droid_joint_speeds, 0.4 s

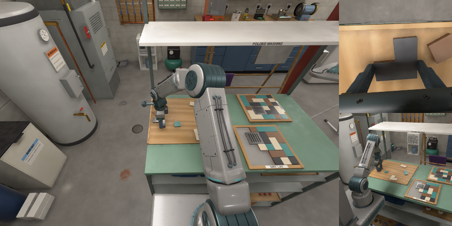R joints -7 50 22 89 -24 46 -56, 594 214 26, 0 0 -100, 100 9 0, 78. Torso joints 545. Base. Camera 4 152 717, 69 1 -72, 2 -100 0

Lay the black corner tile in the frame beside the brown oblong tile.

[0.04, -0.16, 0.00, 0.08, 0.09, 0.06, 0.10, 0.38, 0.000, 0.000, 0.000, 0.000]
